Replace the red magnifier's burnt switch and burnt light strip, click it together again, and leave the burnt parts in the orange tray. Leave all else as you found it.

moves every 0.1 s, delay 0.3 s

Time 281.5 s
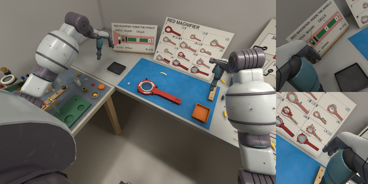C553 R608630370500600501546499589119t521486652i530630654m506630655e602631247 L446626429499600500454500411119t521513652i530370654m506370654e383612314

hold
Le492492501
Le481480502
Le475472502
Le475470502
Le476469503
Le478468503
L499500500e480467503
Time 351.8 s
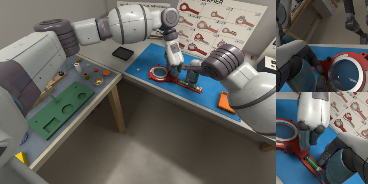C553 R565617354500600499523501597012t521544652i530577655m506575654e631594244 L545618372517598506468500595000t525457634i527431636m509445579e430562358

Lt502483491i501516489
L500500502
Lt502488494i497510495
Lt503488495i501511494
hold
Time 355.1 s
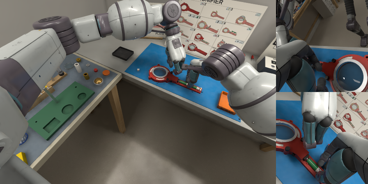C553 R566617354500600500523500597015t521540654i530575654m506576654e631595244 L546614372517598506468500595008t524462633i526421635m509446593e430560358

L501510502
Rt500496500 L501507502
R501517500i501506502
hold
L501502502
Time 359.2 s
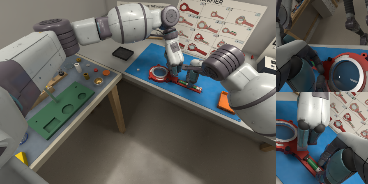C553 R565617354500600501523499597015t521541653i530576655m506576654e631595244 L545617372517598506467500594000t523455633i530430637m509444579e429561358

Lt503490495i499512492m500500499
Lt503493497i498509495
Rt500498500
Lt503491496i502509495
Lt502492496i502508495m500500501
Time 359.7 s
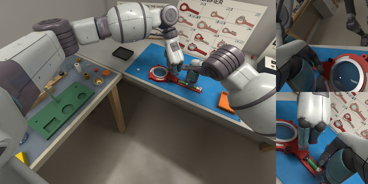C553 R566617354500600501523499597015t521541653i530576655m506576654e631595244 L545617372517598506467500594000t523456634i527430637m509444578e429561358

Lt501493497i501506496
Lt501494497i501505496
Lt500495498i500504497
Lt500496498
Ri501510503 Li501504498m500500501
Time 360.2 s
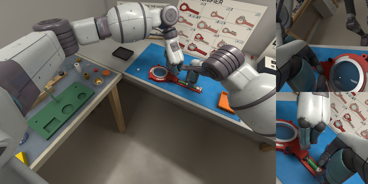C553 R566617354500600501523499597015t521540653i530575654m506576654e631595244 L545617372517598506467500594000t525457634i527430636m509444578e429561358

Lt500497498m500501502
L501500502t500497499i500503499m500501503
Rt500499501 L501499502m500501503
Ri501511502 L501497503m500500503
L501494503i501503498m500500502
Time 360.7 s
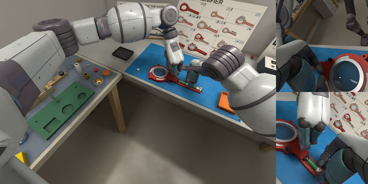C553 R566617354500600501523499597015t521540653i530575655m506576654e631595243 L545616372517598505467500594000t525457634i527430636m509445580e429561358

Rt500499501 L502490505499498500500
L504487509499495501500m500500501
L507489518497488502500
Ri500505501 L509493527496481503500e504493502
Ri499493499 L511499535495475504500e506493502
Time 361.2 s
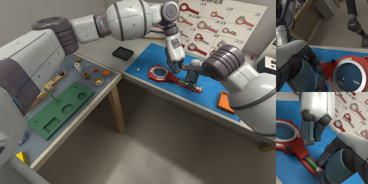C553 R566617354500600501523500597016t521541653i530579655m506576654e631595244 L546611373516598505464501593000t525457634i527430636m509445583e429559359

Ri499491498 L515500539495471504500e508494502
Rt501498501 L522501539496468504500e512494503
L531502534498468504500m500500499e516493503
L545502519500472503500e524493503
Rt502497501i500498500 L557502502502478502500e533493503
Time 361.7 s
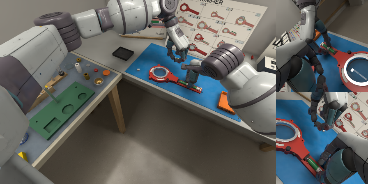C553 R566618354500600499523501597016t521541653i530578655m506576654e631595244 L551609388508600502429504571000t525457634i528430636m509445584e433557359

Rt502497500 L561501487503486500500e535494502
L559502477504493499500e535496500
L556502472505498498500e536497499
L555502469505500498500e536498497
Rt502498501 L555503467504500498500e538499495
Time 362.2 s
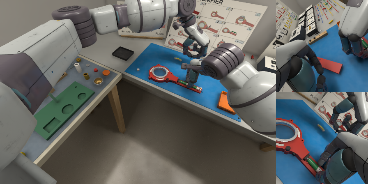C553 R565617354500600499523501597015t521540653i530576655m506576654e631595245 L579609390501600504407500536000t525457634i528430636m509445583e452552361

L556502467504500498500e542497494
Ri500498499 L555502469504500498500e541497492
Rt502498502 L552503470504501498500e540499490
Rt502498502 L546503474503501498500e537497490
L540505477503500498500
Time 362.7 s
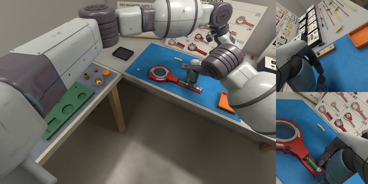C553 R565617354500600499523501597016t521540652i530576655m506576654e631595245 L608609373504599511406499535000t525457634i528430636m509445583e474551358

L533508482
L526511486502501499500
L516513492
L507514497501500499500
L502510501
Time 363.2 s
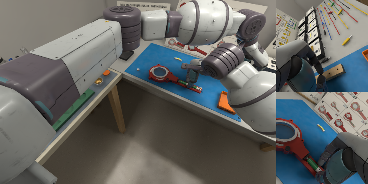C553 R566617354500600499523501597015t521540653i530576655m506576654e631595245 L627610362505599515407500536000t525457634i528430636m509445583e489550353

hold
Ri500497499
hold
hold
L501503501
L501504499
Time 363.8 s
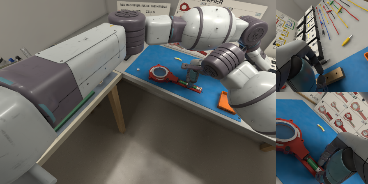C553 R566617354500600499523501597015t521540653i530576655m506576654e631595245 L630614360506598517407500536000t525457634i528430636m509445583e492553352

Rt501498501 L501505499
L501506500
L501507501
L502507502
L502507502
L501507502e501500500
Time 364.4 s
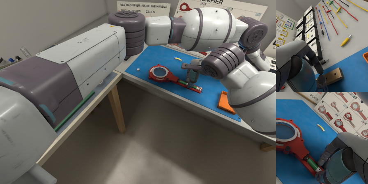C553 R566617354500600499523501597015t521540653i530576655m506576654e631595245 L630615359506598517407500536000t525457634i528430636m509445583e492554352

L501508502
Ri500496499 L500510502
R501502502500500500500 L501502502
hold
Rt501498500
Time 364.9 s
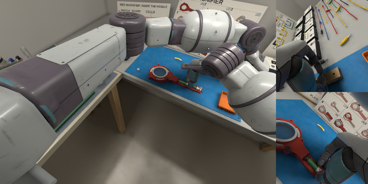C553 R566617354500600499523501597015t521541653i530576655m506576654e631595245 L630617359507598517407500536000t525457633i528430636m509445583e493554351

Ri500500501
Rt500501499i500503501
Rt500501499
Rt499502499i500504500 L500501501
Ri500504501 L500497501
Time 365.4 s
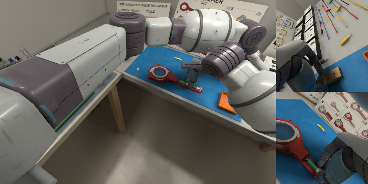C553 R565617354500600498523502597016t522538654i530572654m506576654e630594244 L630617359506598516407500536000t525456633i528430636m509445583e492554351

Ri500505501 L500495500
Rt499503500 L500496500
hold
Ri500504502
Rt499503499 Lt499498499m500500501
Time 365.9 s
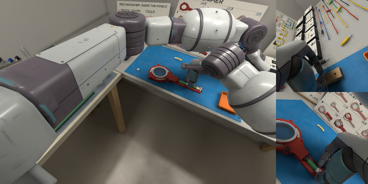C553 R565617354500600499523501597016t522538653i530574654m506576654e630595244 L630615359506598516407500536000t525456634i527430636m509445583e492553351

Ri500501500
Rt499504499i500498499 Lm500500502
R501502501i500498499 L500500499
hold
Ri500499500
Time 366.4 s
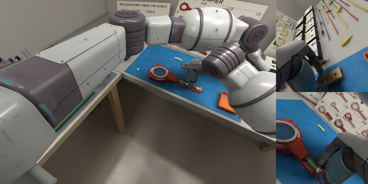C553 R565617354500600499523501597018t522539653i530578656m506576654e630594244 L630615359506598516407500536000t524456633i527430636m509445584e492553351

L500501500
Rt499505499
hold
L499502500
Rt499505499 L498502500
L498504501
Rt499505499 L500505501
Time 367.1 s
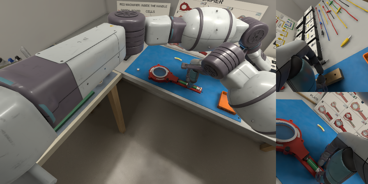C553 R565617354500600499523501597016t522539653i530576655m506576654e630594244 L630615358506598516407500536000t524456633i527430636m509445585e492553351

L501506501
Rt499506499 L501506500
L500506500
L500506500
Rt499506498 L500506501
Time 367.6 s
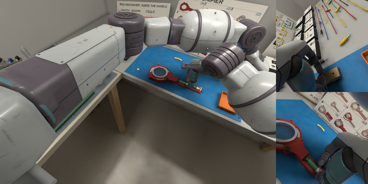C553 R565617354500600499523501597016t521540654i530576655m506576654e630594244 L629617358506598516407500536000t524456633i527430636m509445585e491554351

hold
hold
hold
Li500502499
Lt500499500i500501500
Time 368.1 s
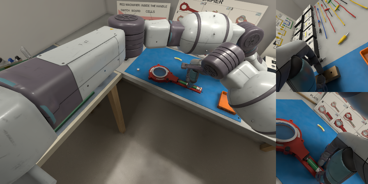C553 R565617354500600499523501597015t521540653i530576655m506576654e630594244 L629619358506598516407500536000t524456633i527430636m509445585e491555351

Lt500501500i500499500
hold
Lt500502500i500499500
Lt500503500i499496500m500500502
Lt500506500i499493500m500501505
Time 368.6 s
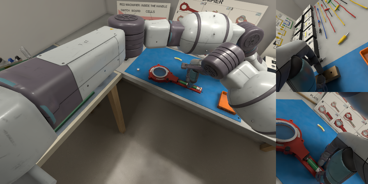C553 R565617354500600499523501597015t521540653i530576655m506576654e630595244 L629619358506598516407500536000t524457634i527429636m509445585e491555351

Lt500504500i499494499m500501506
Lt500502500m500500505
hold
L500500500m500500502
L500494500
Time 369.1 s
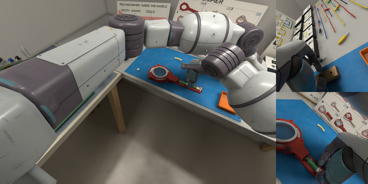C553 R565617354500600499523501597015t521540653i530576655m506576654e630595244 L629619358506598516407500536007t524462633i526423636m509446590e491555351

L500487501
L492482506499500500500e492489505
L482481512498500501500e483489508
L468484522498500501500e471492512
L457491528497500501500e462497513
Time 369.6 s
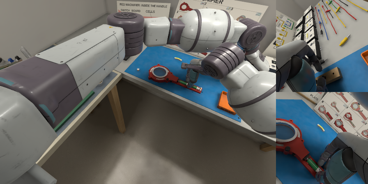C553 R565617354500600499523501597015t521540653i530576655m506576654e630595244 L628614359506598516407500536007t524462633i526422635m509446593e490553352

L449496533496500501500e455502512
L446499534496500502500e455503510
Rt500506499 L445501535496500502500e456504508
L446501535495500502500e459503506
L446501535495500502500e460502504
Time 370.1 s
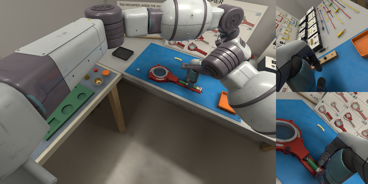C553 R565617354500600499523501597015t521540653i530576655m506576654e631595244 L605609373505599512407500536007t524462633i526422635m509446593e469551358

L445502534496499503500e462501503
L443502531497498502500e457502501
L441501525497496502500e454500500
L440501510499492502500e443496497
L442501493501487502500e434493493
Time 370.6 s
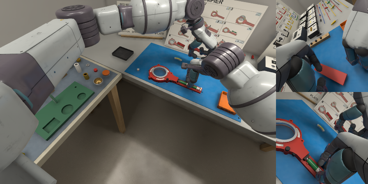C553 R565617354500600499523501597015t521540653i530576655m506576654e630594244 L574608390502600505406500535007t524462633i526422635m509446593e446553360

Rt500506498 L450501473503483501500e431490489
L461501457505480500500e438488487
L472501452505481499500e451490487
L480501456504483498500e463495488
L485503464504486498500e475499491
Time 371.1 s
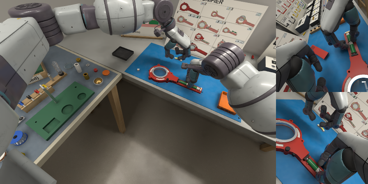C553 R565617354500600499523501597015t521540653i530576655m506576654e631594244 L548609385499600508401498513007t524462633i526422635m509446593e419550357

L487506471503489499500
L492508481501493500500
L497510491500497500500
L500508498
hold
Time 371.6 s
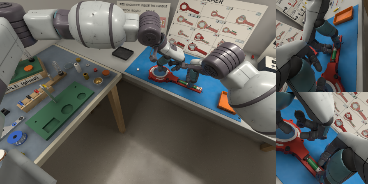C553 R565617354500600499523501597015t521541653i530576655m506576654e630594244 L538609365498599517401501486007t524462633i526422635m509446593e400548352

Rt500506499 L500501501500500500500
hold
hold
R501505502 L501501498
R501508502 L502502495500501501500
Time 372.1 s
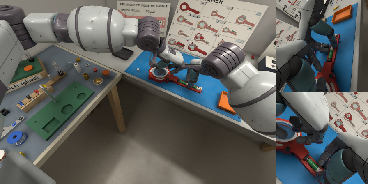C553 R565617354500600499523501597015t521540653i530576655m506576654e630594244 L537612364498599517401501484007t524462633i526422635m509446593e399549351

R501512501 L502505494
R502514501 L502507494
R502515502 L502509496
Rt501504499 L502510498
L501511500500500500500
